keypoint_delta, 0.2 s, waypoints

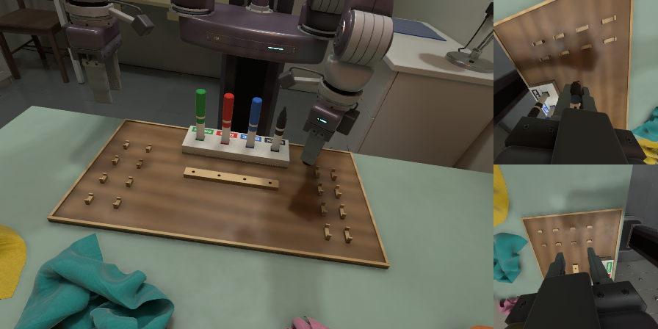R -237 275 494, -1 100 0, -2 0 100, 45. L 169 325 425, -3 100 8, -51 5 -86, 22. Base. Camera 465, 8 66 75, 99 -12 0

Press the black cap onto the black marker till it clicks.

R500500500500500500500500500 L489477546503497539492499493 B500500500
